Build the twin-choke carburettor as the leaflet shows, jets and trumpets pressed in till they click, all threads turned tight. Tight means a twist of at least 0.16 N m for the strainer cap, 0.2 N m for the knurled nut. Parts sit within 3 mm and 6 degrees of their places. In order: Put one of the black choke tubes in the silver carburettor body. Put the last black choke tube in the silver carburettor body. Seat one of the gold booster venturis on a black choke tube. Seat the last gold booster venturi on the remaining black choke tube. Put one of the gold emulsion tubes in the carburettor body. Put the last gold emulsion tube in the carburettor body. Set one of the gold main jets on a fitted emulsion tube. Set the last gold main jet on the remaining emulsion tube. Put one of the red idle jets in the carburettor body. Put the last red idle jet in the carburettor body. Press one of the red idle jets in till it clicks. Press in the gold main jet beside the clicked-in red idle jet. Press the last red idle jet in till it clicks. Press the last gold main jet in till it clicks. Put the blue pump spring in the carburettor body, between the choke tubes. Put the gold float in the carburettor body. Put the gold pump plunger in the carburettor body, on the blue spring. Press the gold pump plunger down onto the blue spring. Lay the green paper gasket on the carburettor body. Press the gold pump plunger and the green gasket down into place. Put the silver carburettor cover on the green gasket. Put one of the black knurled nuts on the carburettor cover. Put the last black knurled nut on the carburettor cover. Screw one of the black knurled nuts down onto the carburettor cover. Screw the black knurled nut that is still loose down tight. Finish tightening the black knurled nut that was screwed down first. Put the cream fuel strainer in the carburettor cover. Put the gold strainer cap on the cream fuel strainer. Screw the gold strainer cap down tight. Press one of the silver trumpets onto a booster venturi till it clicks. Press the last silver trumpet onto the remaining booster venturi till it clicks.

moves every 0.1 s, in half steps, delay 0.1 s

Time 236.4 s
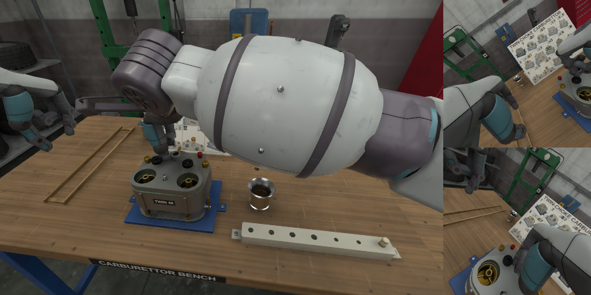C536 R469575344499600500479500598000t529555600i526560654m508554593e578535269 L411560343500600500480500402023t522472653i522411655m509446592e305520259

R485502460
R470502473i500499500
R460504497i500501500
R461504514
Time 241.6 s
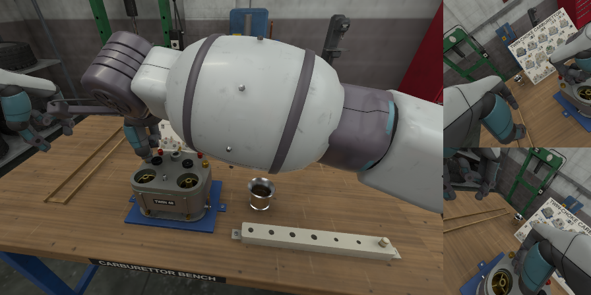C536 R460575345500600500479500598000t529554600i526561654m508554593e572534273 L410560342501600500481500402023t522472653i522411655m509446592e305520258

R534500507
R535496499i500496499
R535494491e526494480
R527498476i501496499e527494479
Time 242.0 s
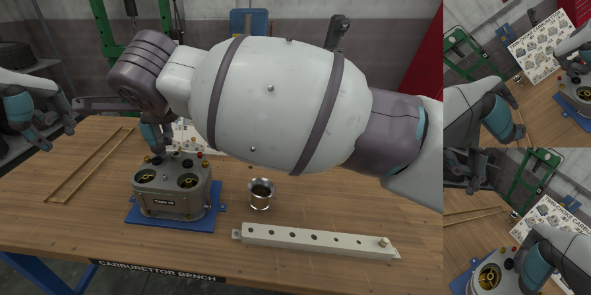C536 R467575346499600500479500598000t530555600i525563655m508554593e576535270 L411560342500600500480500402023t522472653i522411655m509446592e305520259

R515502462e526498480
R496504459e509500492
R477500466e493494505
R461502487
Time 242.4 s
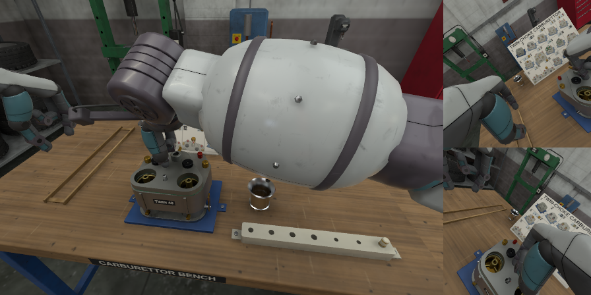C536 R469575338499600501479499598000t529555600i526561654m508554593e581534266 L411560342500600500480500402023t522472653i522411655m509446592e305520259

R458504508
R464506519
R476502527
R488502532i499505502
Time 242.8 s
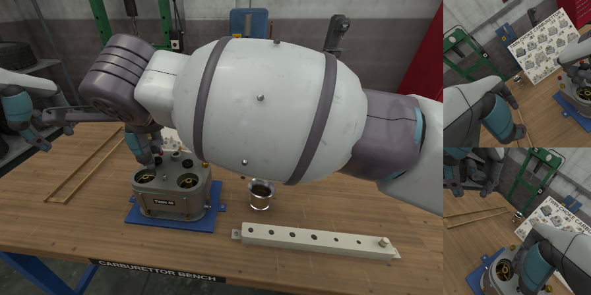C536 R461575339500600500479500598000t529554600i527555652m508554593e575534270 L410560342500600500480500402023t522472653i522411655m509446592e305520259

R502500534i498506502
R516500530i498507502
R526500525i498507502
R535502518i499505502
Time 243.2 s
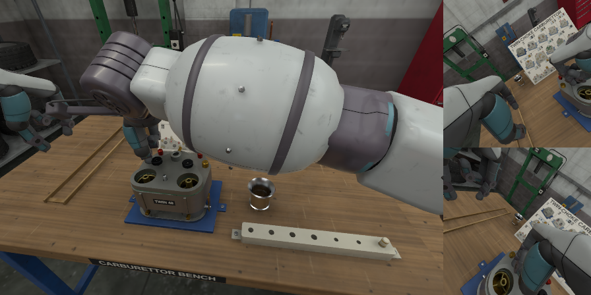C536 R459575344500600500479500598000t529554600i526559653m508554593e572535273 L410560342501600500481500402023t522472653i522411655m509446592e305520258

R535502512e520496486
R522500517
R508502524i500498499
R500502518i500498499
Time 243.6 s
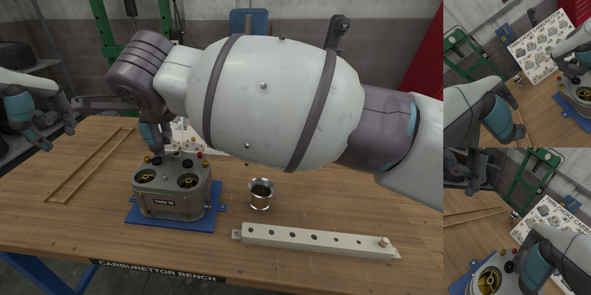C536 R465575348499600500479500598000t529555600i525562654m508554593e574534271 L411560342500600500480500402023t522472653i523411655m509446592e305520259

hold
hold
hold
hold
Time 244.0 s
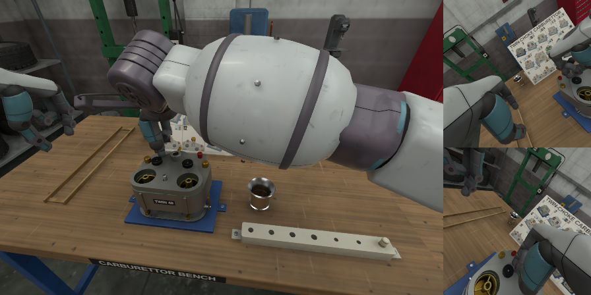C536 R465575349500600500479500598000t529555600i526560653m508554593e574535271 L410560342500600500480500402023t522472653i523411655m509446592e305520259

hold
R501500501
hold
R503500500
hold
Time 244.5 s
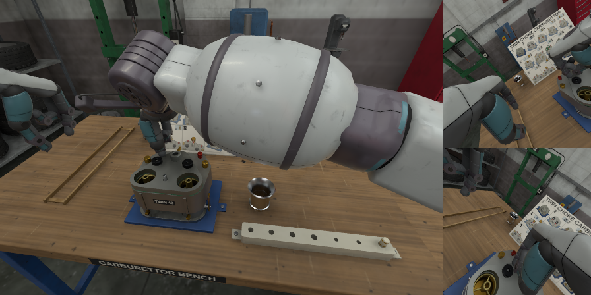C536 R465575349500600500479500598000t529555600i526560653m508554593e574535271 L410560342500600500480500402023t522472653i523411655m509446592e305520259

hold
hold
R467500486
R439500469
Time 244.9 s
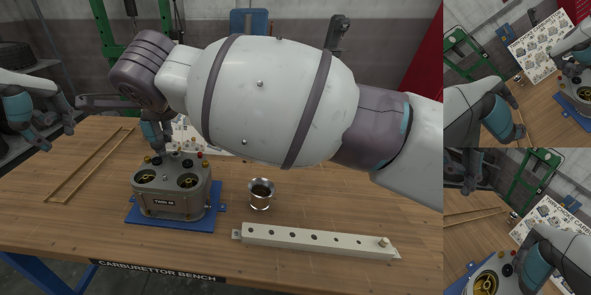C536 R465575349500600500480500598000t529555600i526560653m508554593e574535271 L410560342500600500480500402023t522472653i523411655m509446592e305520259

R456502450e488490508
R497500444
R518498468
R517502502
